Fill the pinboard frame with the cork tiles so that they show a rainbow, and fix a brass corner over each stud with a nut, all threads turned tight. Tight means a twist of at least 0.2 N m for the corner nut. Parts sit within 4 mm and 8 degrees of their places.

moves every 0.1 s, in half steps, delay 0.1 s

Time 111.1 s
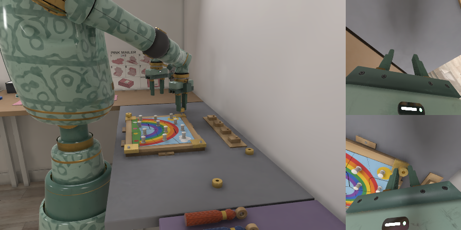C517 R505578529500600500571500571025e482505463 L476572579500600500425500434050e423480613

R502500490 L502500490 B500504500
R502500484 L500498484 B500507500
R503500480 L501498480 B500510500
R503498480498500502500 L503500480 B500511500
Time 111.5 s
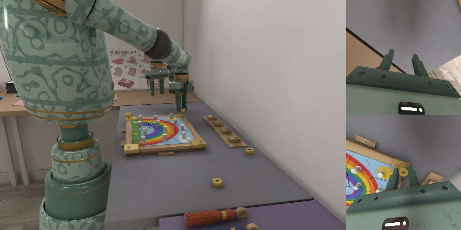C517 R505578529500600501571499571025e484506461 L476571578500600500425500434050e424480615

R503498482 L503500482 B500510500
R502498488 L502500488 B500506500
hold
hold
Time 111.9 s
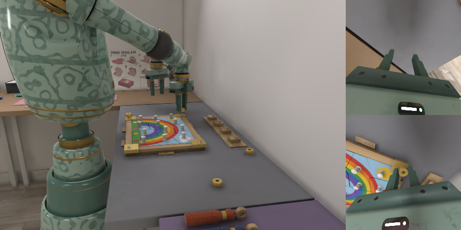C517 R506578529500600499571501571025e485506462 L476572579500600500425500434050e426481617

hold
hold
hold
R498500500
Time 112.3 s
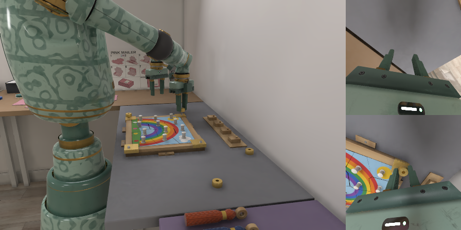C517 R505578529500600499571501571025e485506462 L476572579500600500425500434050e426481617

hold
hold
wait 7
R498502500
R498504500
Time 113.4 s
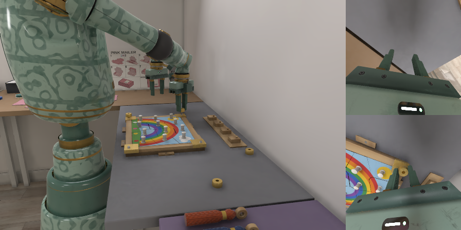C517 R505578529500600499571501571025e485507462 L476572579500600500425500434050e426481617

R498508498
R500510498
R500510498
R500506500
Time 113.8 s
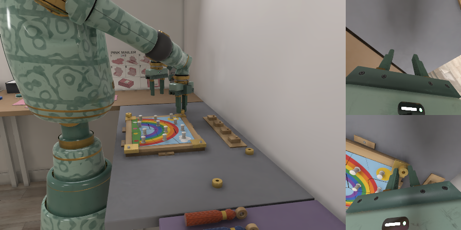C517 R505580529500600500571500571025e484507462 L476572579500600500425500434050e426481617

R498502500500504500500
R498502500500520500500
R498502500500542500500
R498502500500570498500
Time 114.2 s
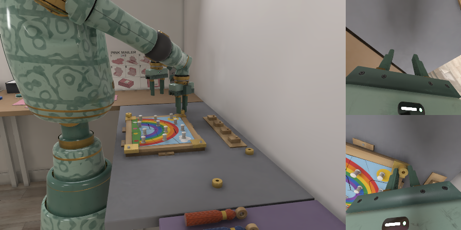C517 R505580529500600500580500560025e484508462 L476572579500600500425500434050e426481617

R498504500500590498500
R498504500500600500500
R498502500500604500500
R498502500500604500500e502498498
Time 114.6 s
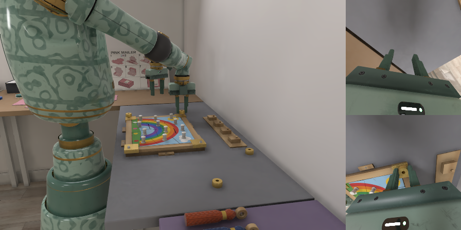C517 R506580529500600500600500506025e483508462 L476572579500600500425500434050e426481617

R498504500500604498500
R496504499500604498500
R496502499500604498500
R496502499500604500500
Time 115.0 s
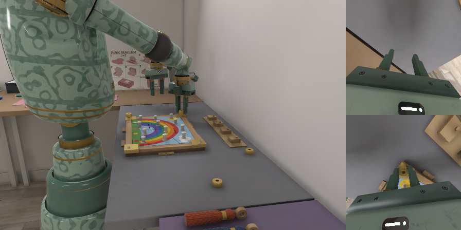C517 R506580529501600500572500430025e484508462 L476572579500600500425500434050e426481617

R496502499500600500500
R496502499500582500500
R496502501500560500515e500496502
R496502501500534500500
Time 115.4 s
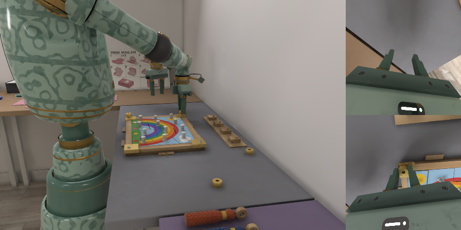C517 R506580529500600500521500402029e484508462 L476572579500600500425500434050e426481617

R496502499
hold
hold
R500494500
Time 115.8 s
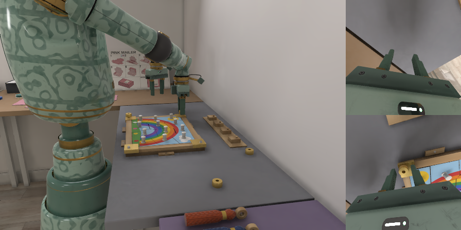C517 R505581529500600500516500401040e484508462 L476572579500600500425500434050e426481617

R500488500
R503480494
R509474483
R523478459
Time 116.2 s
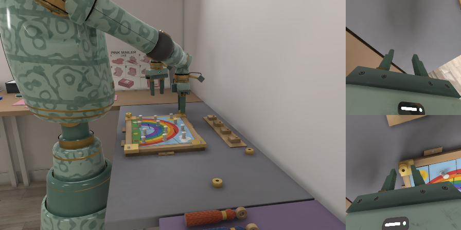C517 R506577527500600500516500401040e486507459 L476572579500600500425500434050e426481617

R536488435
R550496411
R559498394
R564500384
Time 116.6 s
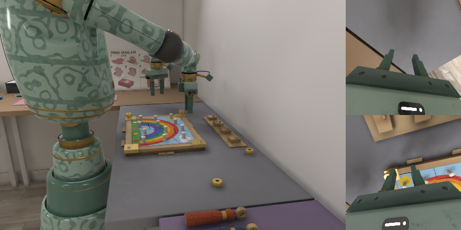C517 R516576511500600500516500401040e494507442 L476572579500600500425500434050e426481617

R567500383500500498500
R567500383
R567500383
R567500383
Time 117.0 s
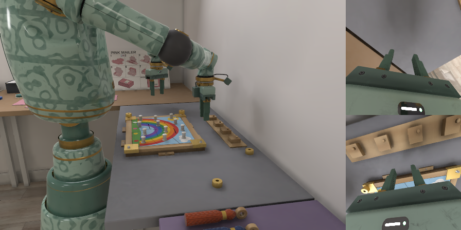C517 R530576486502600501516501401040e497507422 L476572579500600500425500434050e426481617

R565500382
R565500382498500498500e500484431
R564500384
R566498387
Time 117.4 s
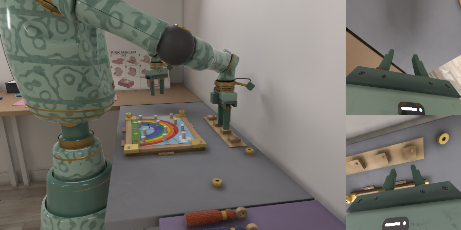C517 R544576462502600500516500401040e497504407 L476572579500600500425500434050e426481617

R561502392
R551510409500500498500
R537518431
R522522461
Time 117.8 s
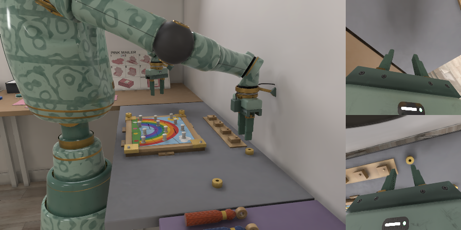C517 R555578443503600501516500401040e496504402 L476572579500600500425500434050e426481617

R511522483
R503514496
R500506500
hold
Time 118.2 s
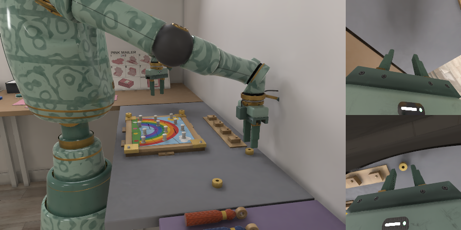C517 R556581440503600501516500401040e496505403 L476572579500600500425500434050e426481617

hold
hold
R497498504 B500499500
R499498508 B500496500
R498500514 B499493500
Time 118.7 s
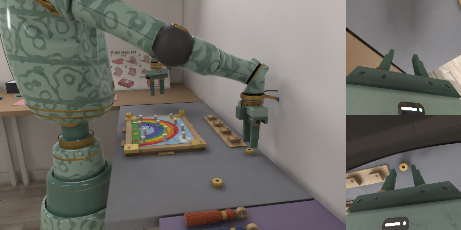C517 R556581441503600500516500401040e496505403 L476572578500600500425500434050e426481616

R499500520 B499490500
R499500522 B498488500
R499498522 B499488500
R497500518 B499490500
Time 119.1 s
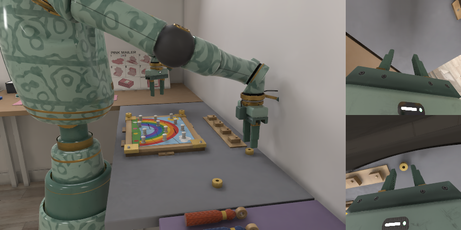C517 R556581441503600500516500401040e496505402 L476572573500600500425500434050e426481612

R498498512 B499493500
hold
R500498502
hold
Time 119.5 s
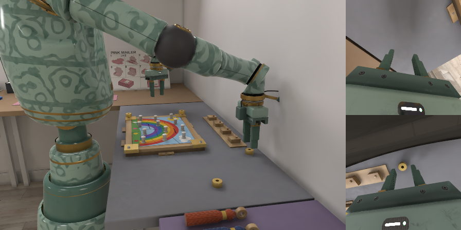C517 R556581440503600500516500401040e497505401 L476572572500600500425500434050e426481610

hold
hold
hold
hold
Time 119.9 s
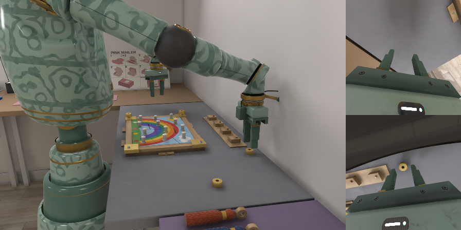C517 R556581440503600500516500401040e497506401 L476572572500600500425500434050e426481610

R500500500 L497500493500496500491
R500504500 L490500484500488500500
R500508500 L478502460500470500500
R500514500 L463504436500450500500
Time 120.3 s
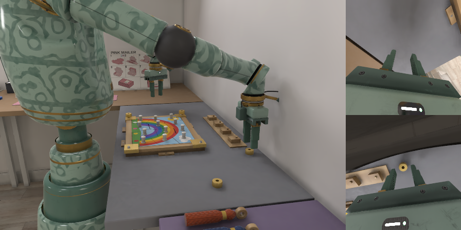C517 R556582440503600501516500401040e497506401 L475572569500600500429500429041e426481610

R500518500 L449504409500430500500
R500520500 L440504392502416502500
R500518500 L437506383500408502500
R500516500 L435506383500406502500
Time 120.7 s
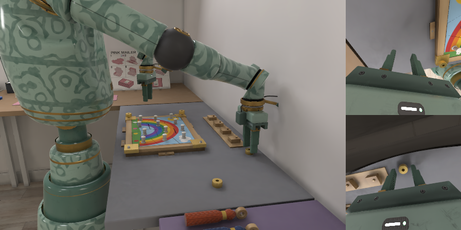C517 R556586441503600500516500401040e496508404 L463573547500600500482500402041e435488606

R498510500 L437506385500408500500
R498506500500500500460 L440506392500412500500
L451504410500428500500
L464502434500446502500e544544450
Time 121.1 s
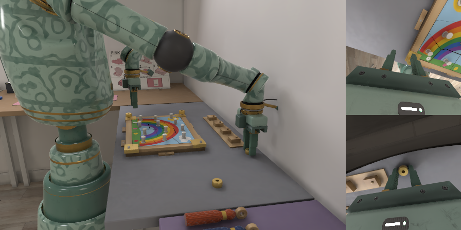C517 R556588441503600501516500401025e496508405 L452574527500600500535500407041e446498598

R500494500 L479500462500470502500e527524470
R500488500 L490500484500486500500e510510487
R496470499500494500500 Le500504500
R490454500500484500500
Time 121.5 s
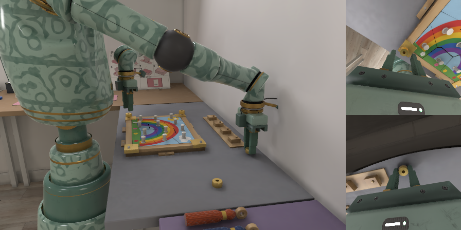C517 R556585441503600500517500402025e496507403 L448574520500600500553500415041e452505590

R472448500500462500500
R455450501502436502500 L500500500
R439464501502410502500
R427480501502392502500
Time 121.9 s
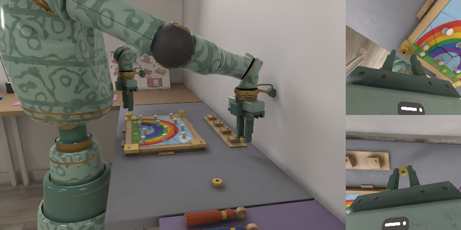C517 R548575441503600502556500417025e494505391 L448575520500600500553500415041e452505590

R419492500500382502500
R419498500500380502500
R419500502500378502500
R419502502502378502500
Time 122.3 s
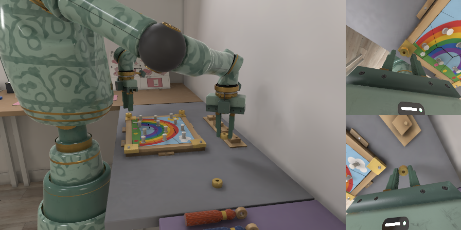C517 R534574441502600503597499477025e491505383 L448575520500600500553500415041e452505590

R417500501502380502500
R419500500500380502500
R419500500500380502500
R421500500499382504500
